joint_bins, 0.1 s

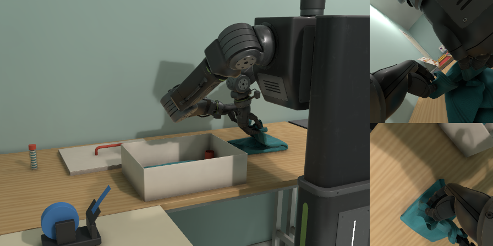R joints 98 7 -128 101 92 -70 1, 396 -82 96, 0 -82 -57, 1 57 -82, 2, tips 13 33 103, 18 48 105, 3 48 105, -11 44 102, -23 45 92. L joints 48 19 -67 69 125 -46 -84, 511 -82 97, 0 -59 -81, 0 81 -59, 1, tips 14 -35 103, 18 -50 105, 3 -48 105, -10 -44 103, -23 -46 92. Torso joints 751. Base. Camera -817 755 492, 89 -39 -25, -40 -92 0

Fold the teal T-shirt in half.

126 126 128 126 128 128 126 0 128 128 128 128 128 128 128 128 128 128 128 128 128 128 128 127 128 129 126 129 127 126 0 128 128 128 128 128 128 128 128 128 128 128 128 128 128 128 128 128 128 128
